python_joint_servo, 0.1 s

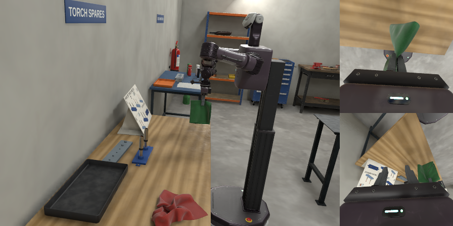R joints 92 110 -91 133 -63 17 62, 356 -323 318, 31 43 -85, -82 58 0, 46. L joints 105 27 -111 126 -70 2 7, 341 71 247, 1 -1 -100, 0 -100 1, 3. Torso joints 879. Base. Camera 364 1921 775, 10 -94 -32, -99 -13 7
right.servo_j([1.606, 1.928, -1.586, 2.315, -1.104, 0.290, 1.075])
right.gripper.move(0.046)
left.servo_j([1.839, 0.476, -1.944, 2.194, -1.226, 0.038, 0.117])
left.gripper.move(0.003)
torso.move(0.879)
base.move(0.000, 0.000, 0.000)

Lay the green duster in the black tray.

right.servo_j([1.606, 1.928, -1.584, 2.313, -1.106, 0.292, 1.073])
left.servo_j([2.004, 0.587, -1.978, 2.265, -1.223, 0.175, 0.061])
left.gripper.move(0.000)
